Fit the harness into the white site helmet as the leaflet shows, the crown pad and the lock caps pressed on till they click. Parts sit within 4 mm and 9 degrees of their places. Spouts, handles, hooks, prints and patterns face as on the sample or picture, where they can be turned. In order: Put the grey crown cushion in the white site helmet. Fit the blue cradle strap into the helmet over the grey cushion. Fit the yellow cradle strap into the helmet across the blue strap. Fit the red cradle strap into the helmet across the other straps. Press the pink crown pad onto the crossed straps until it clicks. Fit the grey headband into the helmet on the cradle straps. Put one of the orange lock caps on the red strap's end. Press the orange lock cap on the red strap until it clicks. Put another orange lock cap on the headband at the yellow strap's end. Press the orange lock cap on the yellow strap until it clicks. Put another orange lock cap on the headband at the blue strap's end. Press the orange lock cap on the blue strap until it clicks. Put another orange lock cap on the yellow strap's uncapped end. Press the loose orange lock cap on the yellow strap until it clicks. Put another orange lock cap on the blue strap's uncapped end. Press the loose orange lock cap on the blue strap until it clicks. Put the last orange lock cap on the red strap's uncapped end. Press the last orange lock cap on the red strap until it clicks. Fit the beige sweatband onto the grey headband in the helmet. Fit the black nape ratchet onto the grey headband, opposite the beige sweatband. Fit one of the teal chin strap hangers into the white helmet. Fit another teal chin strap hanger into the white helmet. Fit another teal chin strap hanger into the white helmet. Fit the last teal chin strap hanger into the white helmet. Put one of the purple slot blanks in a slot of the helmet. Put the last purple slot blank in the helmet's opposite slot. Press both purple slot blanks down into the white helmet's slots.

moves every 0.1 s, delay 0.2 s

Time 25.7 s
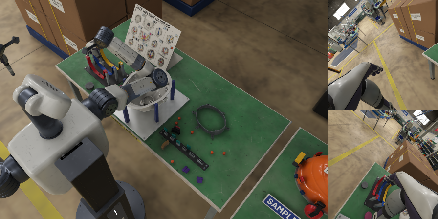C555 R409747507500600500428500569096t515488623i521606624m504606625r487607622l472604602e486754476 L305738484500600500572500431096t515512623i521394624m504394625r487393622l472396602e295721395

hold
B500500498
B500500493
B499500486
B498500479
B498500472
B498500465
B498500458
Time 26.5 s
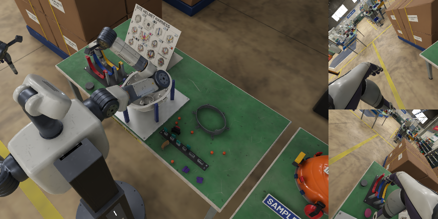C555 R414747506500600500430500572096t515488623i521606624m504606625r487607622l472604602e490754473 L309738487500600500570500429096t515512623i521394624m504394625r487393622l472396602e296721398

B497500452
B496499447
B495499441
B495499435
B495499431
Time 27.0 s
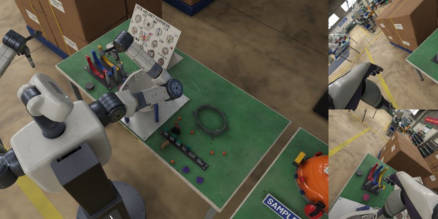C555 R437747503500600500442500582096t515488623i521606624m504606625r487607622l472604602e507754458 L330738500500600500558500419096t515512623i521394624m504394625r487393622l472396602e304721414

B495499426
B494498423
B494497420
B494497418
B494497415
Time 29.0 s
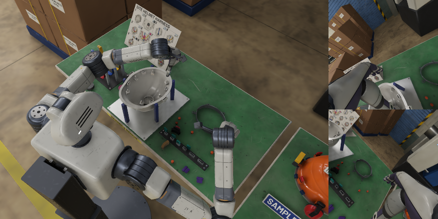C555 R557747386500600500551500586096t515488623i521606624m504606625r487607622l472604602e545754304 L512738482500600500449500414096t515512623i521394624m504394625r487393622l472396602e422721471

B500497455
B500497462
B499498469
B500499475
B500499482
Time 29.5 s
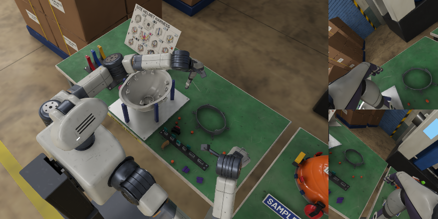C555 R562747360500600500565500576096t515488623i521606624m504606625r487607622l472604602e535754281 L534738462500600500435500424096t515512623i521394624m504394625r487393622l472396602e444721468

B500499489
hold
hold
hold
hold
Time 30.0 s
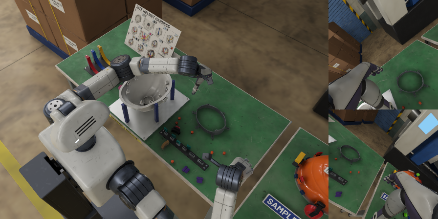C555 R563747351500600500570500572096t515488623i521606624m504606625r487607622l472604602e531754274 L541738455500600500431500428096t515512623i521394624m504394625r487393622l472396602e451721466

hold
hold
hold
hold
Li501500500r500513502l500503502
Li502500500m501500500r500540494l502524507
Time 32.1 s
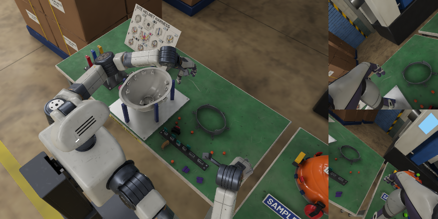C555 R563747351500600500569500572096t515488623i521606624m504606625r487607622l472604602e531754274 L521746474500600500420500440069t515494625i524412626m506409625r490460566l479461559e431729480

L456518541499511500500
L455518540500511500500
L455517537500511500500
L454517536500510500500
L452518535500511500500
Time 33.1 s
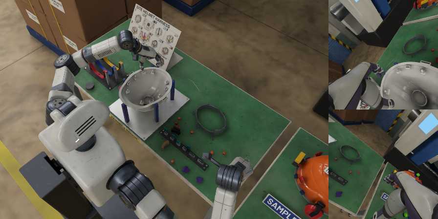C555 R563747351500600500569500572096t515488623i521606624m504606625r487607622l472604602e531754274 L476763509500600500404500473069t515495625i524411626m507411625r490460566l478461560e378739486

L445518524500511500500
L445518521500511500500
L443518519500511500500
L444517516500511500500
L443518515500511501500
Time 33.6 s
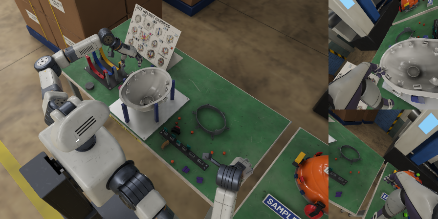C555 R563747351500600500569500572096t515488623i521606624m504606625r487607622l472604602e531754274 L449772520500600500400500491069t515495625i524411626m507411625r490460566l478461560e357736480

L443518513500511501500
L442518512500511500500
L442518510500511500500
L442519509500511500500
L443522507500511501500
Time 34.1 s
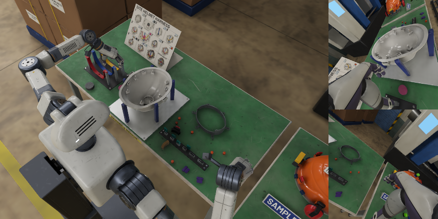C555 R563747351500600500569500572096t515488623i521606624m504606625r487607622l472604602e531754274 L421780526501600500400501509069t515495625i524411626m507411625r490460566l478461560e343730473

L443526506500511501500
L447531505500510500500
L450535505500510500500
L456542504500511500500
L463547503500511501500
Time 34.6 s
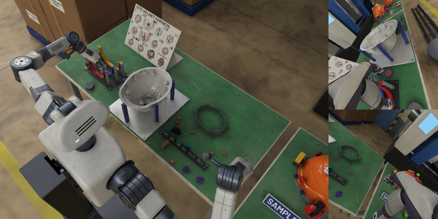C555 R563747351500600500570500572096t515488623i521606624m504606625r487607622l472604602e531754274 L396791528500600500403500525069t515495625i524411626m507411625r490460566l478461560e336725469

L471554502500511501500
L480555502500511501500e521532509
L489548500500509500500
L496535501501507500500
L499522500501504501500
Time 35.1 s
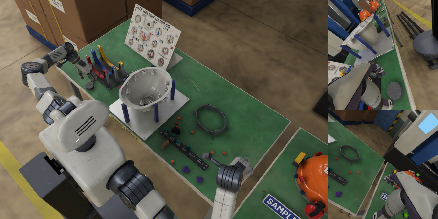C555 R563747351500600500570500572096t515488623i521606624m504606625r487607622l472604602e531754274 L379816529500600499410501543069t515495625i524411626m507411625r490460566l478461560e341736471

L500509500500502501500
hold
hold
hold
L500505500
L500510499501500500500
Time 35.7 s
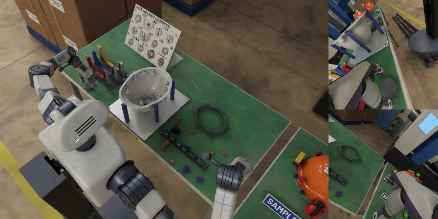C555 R563747351500600500569500572096t515488623i521606624m504606625r487607622l472604602e531754274 L378824529500600500412500548069t515495625i524411626m507411625r490460566l478461560e347743473

L500513498
L501511499
L501507500
hold
hold
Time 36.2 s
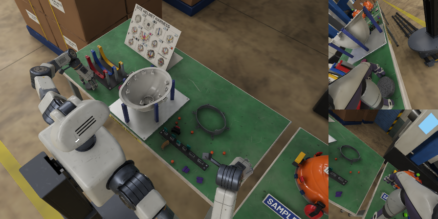C555 R563747351500600500570500572096t515488623i521606624m504606625r487607622l472604602e531754274 L378828529500600500412500548069t515495625i524411626m507411625r490460566l478461560e348745473

hold
Lt500490500i500511500m499512500
hold
Lt500491500i500511500m500512500
Lt500492500m500505500
Lt500500499i500501500m500501500
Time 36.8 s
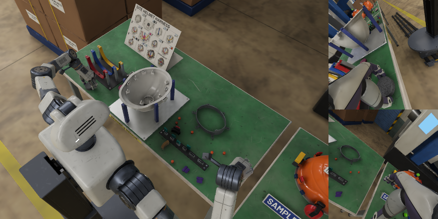C555 R563747351500600500570500572096t515488623i521606624m504606625r487607622l472604602e531754274 L378828529500600500412500548051t515488625i524421626m506421625r490460566l478461560e348745473

Lt500494499i500504499m500503499r500500499l501500498
Lt500488498i499508499m500508498r500500497l501500497
Lt501485498i499509499m500509498
Lt501486498i499509499m500508499r500500497l501500497
Lt501487498i500508499m500507499r500500497
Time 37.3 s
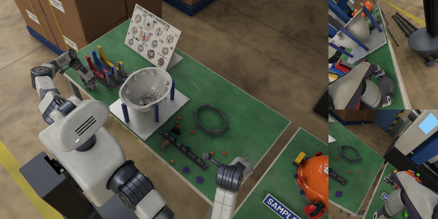C555 R563747351500600500570500572096t515488623i521606624m504606625r487607622l472604602e531754274 L378828529500600500412500548041t515483624i524426625m506427625r490460564l479461558e348745473

Lt500491499l501499497
Lt500494499r500500497
Lt500497500m500503500l500500498
L500498500t500498500i500503500m500502500r500499498l500499499
L500487500500498500500t500499500i500502500l499499500
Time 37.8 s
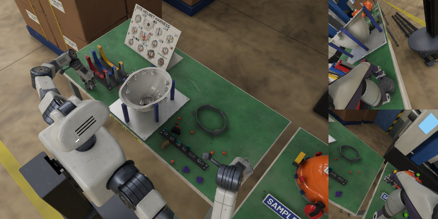C555 R563747351500600500570500572096t515488623i521606624m504606625r487607622l472604602e531754274 L378828529500600500412500548031t515478624i524431625m506431624r490460560l480460554e348745473

L501473500500495500500m500502500r499499501l500499501
L505457500500491500500t500497500r499500502l500500502
L512448499500488500500t500497500m500502500r500500503l500501503
L521444499500486500500r500500503
L529448498499486499500m500501500l501501502
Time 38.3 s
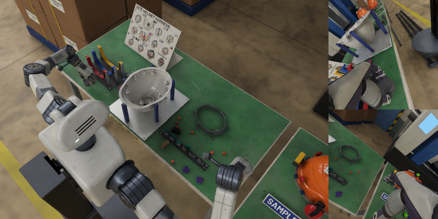C555 R563747351500600500569500572096t515488623i521606624m504606625r487607622l472604602e531754274 L380817529500600501409500540036t515482625i524430625m506431625r490459560l478460555e343739471

L538453498499486499500r500500502
L544458498500486499500l501500501
L549465497500486500500l500500501
L552469495500486500500r500500501
L555474492500485500500
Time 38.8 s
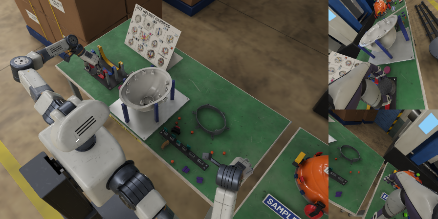C555 R563747351500600500570500572096t515488623i521606624m504606625r487607622l472604602e531754274 L394795529500600500402500520038t515483625i524430626m507430626r490459564l479461557e336725468

L555478490500485499500t500496500
L557480487500485499500
L556481484500486499500
L555481480499486500500
L554482478499485500500e518512511
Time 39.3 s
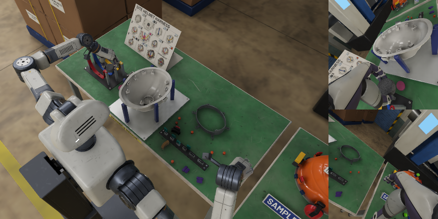C555 R563747351500600500570500572096t515488623i521606624m504606625r487607622l472604602e531754274 L423782525500600500400500494039t515484625i524430626m507430626r490459564l479461558e339727470

L553482474500485499500l500500501
L552484471500485499500
L550489468500486500500
L549496467500486500500
L547508465500486500500
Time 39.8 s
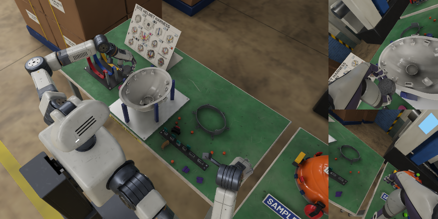C555 R563747351500600500570500572096t515488623i521606624m504606625r487607622l472604602e531754274 L449773513500600500404500470039t514484625i524430626m507430626r490459565l478461559e348734476

L543520466500486499500
L535534471499486499500
L526546478499486500500
L517555485500485500500
L510560491500485500500e513527493
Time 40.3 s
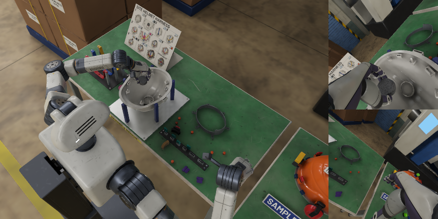C555 R563747351500600500570500572096t515488623i521606624m504606625r487607622l472604602e531754274 L469781498500600500414500449039t514484625i524430626m507430626r490459565l478461559e365744481

L505560496500486500500
L501557499500487500500
L500546500500489500500
L499532501501493500500
L500517500501496500500
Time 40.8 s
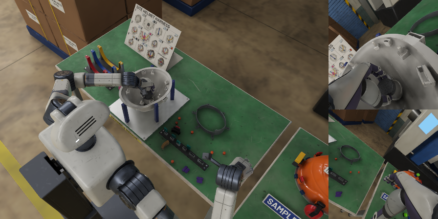C555 R563747351500600500570500572096t515488623i521606624m504606625r487607622l472604602e531754274 L473809495500600499428500431039t514484625i524430626m507430626r490459565l478461559e371758478

hold
hold
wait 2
L500500501
L501502501
L502504502
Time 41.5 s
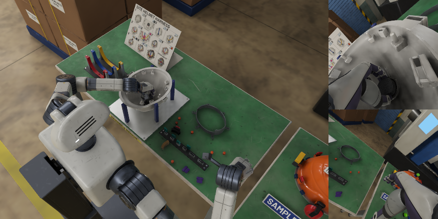C555 R563747351500600500570500572096t515488623i521606624m504606625r487607622l472604602e531754274 L473815495500600500432500427039t514484625i524430626m507430626r490459565l478461559e373762476

L502505502
L502506502
L501506501
L501506501
hold
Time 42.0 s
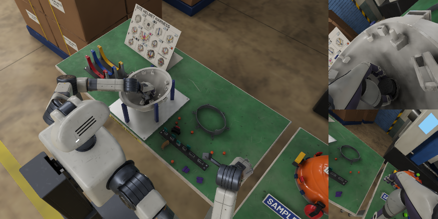C555 R563747351500600500570500572096t515488623i521606624m504606625r487607622l472604602e531754274 L474817496500600500431500427039t514484625i524430626m507430626r490459565l478461559e373763475

hold
hold
Lt501496499i500501500m500501499
Lt501500499i500495500m500495499r500501501
Lt500504499i500489500m500488500
Lt500506500i500488500m500487500
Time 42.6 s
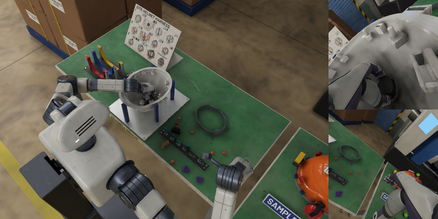C555 R563747351500600500570500572096t515488623i521606624m504606625r487607622l472604602e531754274 L474818496500600500431500427039t514484625i524430626m507430626r490459565l478461559e374764475

Lt500505500i499490500m500490500r500500501
Li499495500m500495500
Lt500501500m500499500
hold
hold
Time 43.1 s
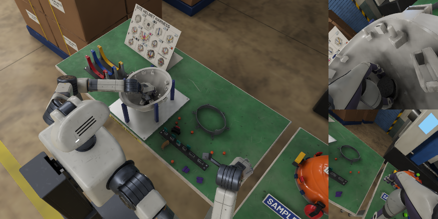C555 R563747351500600500570500572096t515488623i521606624m504606625r487607622l472604602e531754274 L474819496500600500431500427061t515491624i523415626m507415626r490460566l478461559e374764475

Li500501500
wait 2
L500497500
L500492500
L500488499
L498488497
L497491496
L498495498
hold
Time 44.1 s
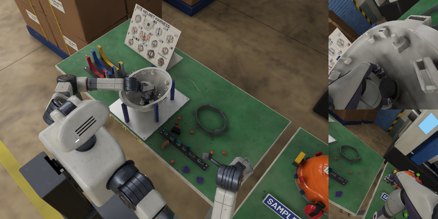C555 R563747351500600500570500572096t515488623i521606624m504606625r487607622l472604602e531754274 L474815496500600500431500427060t515491624i523416626m507416626r490460566l478461559e373762476

hold
hold
Lt500496500i500504500m500505500
Lt500488500i500511500m500512500
Li500511500m500512500
Lt500489500m500507500
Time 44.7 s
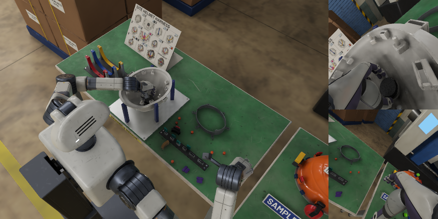C555 R563747351500600500570500572096t515488623i521606624m504606625r487607622l472604602e531754274 L473814495500600500431500427059t515490625i523417626m507417626r490460566l478461559e373762476

Lt500497500i500506500m500505500
Lt500497500
Lt500498499i500503499m500503499
Lt501489498i500506498m499506498r500500498l501500499
Lt500499500i501500500m499500500r500499500l501500501
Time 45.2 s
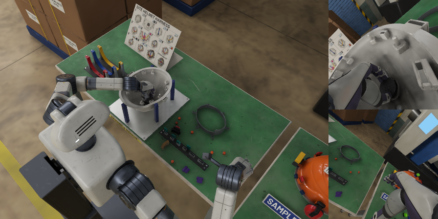C555 R563747351500600500570500572096t515488623i521606624m504606625r487607622l472604602e531754274 L473814495500600500431500427033t515478625i523430626m507430626r490460566l478461559e373762476

Li500498501m500499501r500500501
L500502500i500497501r500500501l500500501
L500505500
L500509500
L500511500
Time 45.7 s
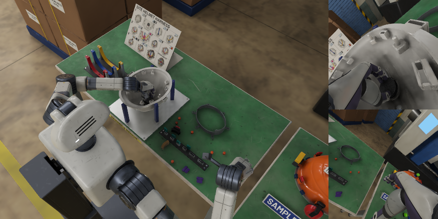C555 R563747351500600500570500572096t515488623i521606624m504606625r487607622l472604602e531754274 L473814495500600500431500427029t515475624i524431626m506431625r490460567l479461560e373762476

L498509501
L496507502
L495505500t501499500m500499500
L496505497499500501500
L499504495t500499500
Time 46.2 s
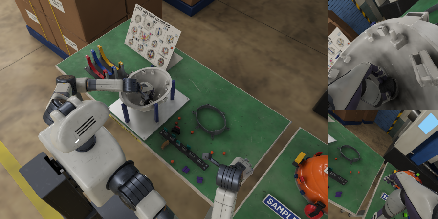C555 R563747351500600500570500572096t515488623i521606624m504606625r487607622l472604602e531754274 L473817495501600501431501427030t515476624i524431626m506431625r490460566l479461560e372763475

L502504494
L504504496
L506504498t500501500m500501500
L505504502
L504504504m500501500
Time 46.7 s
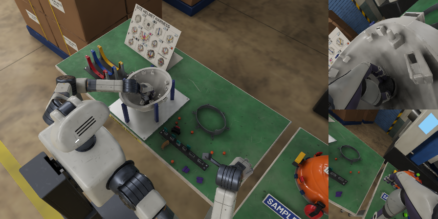C555 R563747351500600500569500572096t515488623i521606624m504606625r487607622l472604602e531754274 L473817494500600500431500427030t515475624i524430626m506430625r490460566l479461560e373763475

L500503505
L497503505
L494503503i501499500e494495502
L494503501t501498500m500498501
L497502498i501499500
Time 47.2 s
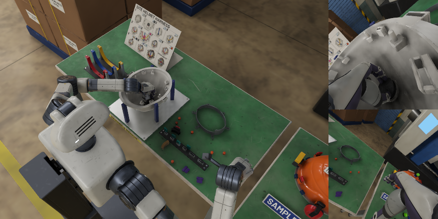C555 R563747351500600500570500572096t515488623i521606624m504606625r487607622l472604602e531754274 L474817496500600500431500427030t515477624i523432625m506432625r490460566l479461560e374764475

L500501497i500499500
L501497497
L501493498
Lt500499500
hold
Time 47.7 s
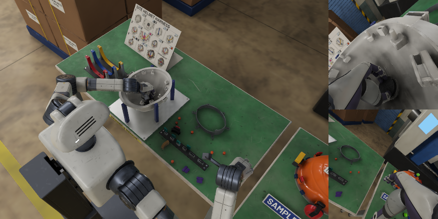C555 R563747351500600500570500572096t515488623i521606624m504606625r487607622l472604602e532754274 L473816495500600500431500427030t515476624i524430625m506430625r490460566l479461560e373762476

L500499500t499500500
hold
hold
L500488500t500503500i500499500m500499500
L499474501
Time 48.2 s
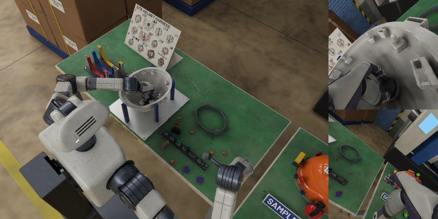C555 R563747351500600500570500572096t515488623i521606624m504606625r487607622l472604602e532754274 L474815495500600500431500427029t515475624i524430625m506430626r490460566l479461560e373762476

L498457502
L496448504500500499500
L491443508
L485445514
L478450521501500500500e480471506
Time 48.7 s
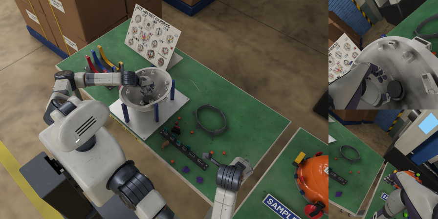C555 R563747351500600500570500572096t515488623i521606624m504606625r487607622l472604602e532754274 L473801496500600500431500427033t515478624i524429625m506429626r490460566l479461560e372757478

L472458527e474469503
L465469533
L460478537
L458488539
L457495541500500499500
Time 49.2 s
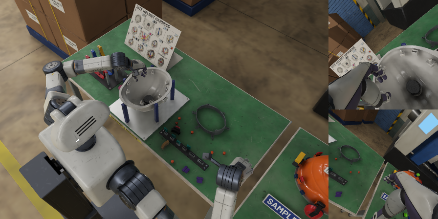C555 R563747351500600500569500572096t515488623i521606624m504606625r487607622l472604602e531754274 L463780504501600501431501427033t515478624i524429625m506429626r490460566l479461560e362743480

L457501541
L456504541501500499500
L456506540
L457506541
L458509540
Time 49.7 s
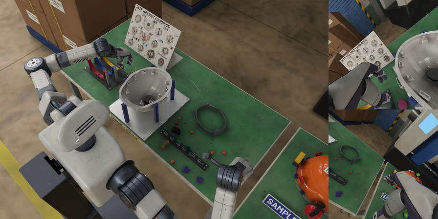C555 R563747351500600500569500572096t515488623i521606624m504606625r487607622l472604602e531754274 L440776525502600501431502427033t515478624i524429625m506429626r490460566l479461560e346733475

L458513540
L460521538501500500500
L462527536
L466536532
L471543527501500499500
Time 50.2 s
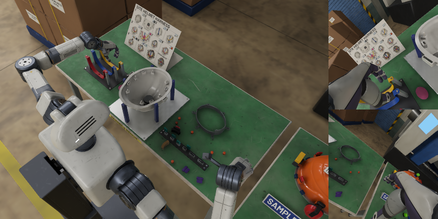C555 R563747351500600500570500572096t515488623i521606624m504606625r487607622l472604602e531754274 L419781544502600502431503427033t515478624i524429625m506429626r490460566l479461560e340728471

L477551521
L483554516
L489556510e513524503
L494554506e515524504
L497544502501500500500
